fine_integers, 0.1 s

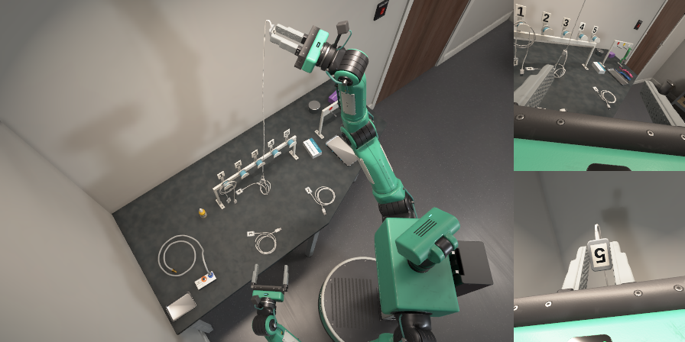R 552 -411 1944, 91 -32 25, -33 -94 0, 27. L 571 17 1188, -7 -99 -7, -96 5 26, 110. Camera 524 325 2578, 8 -47 -88, -100 -6 -6
55225,-41100,194423,17515,-2956,22556,2706,57117,1727,118786,13317,-11003,9332,11000

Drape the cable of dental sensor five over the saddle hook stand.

55243,-41182,194462,17466,-2962,22570,2323,57123,1699,118789,13317,-11011,9338,11000
